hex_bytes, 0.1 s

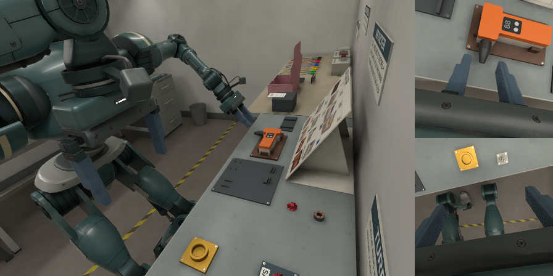R -138 179 265, 0 100 0, -48 0 -88, 110. L 102 375 766, 56 77 -31, -47 -1 -88, 35. Base. Camera 445, -8 48 87, 99 16 0

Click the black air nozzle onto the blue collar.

80080080080080080000080080078B800800800AD8800800800
